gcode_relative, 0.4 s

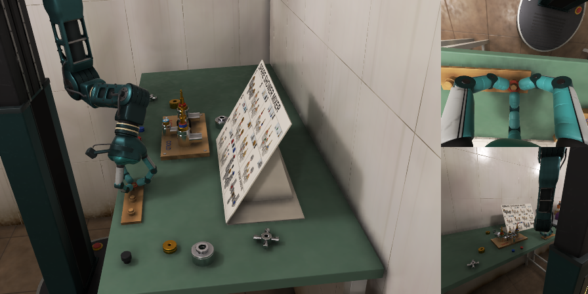R 248 -248 866, 0 0 -100, 35 94 0, 19, tips 0 -19 136, 15 9 136, -15 9 136. Base. Camera 519 -1223 1544, -3 86 -50, 100 0 -5

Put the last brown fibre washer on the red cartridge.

G91 G1 X3.4 Y11.3 Z16.4 A0.0 B0.0 C2.1 S4.3
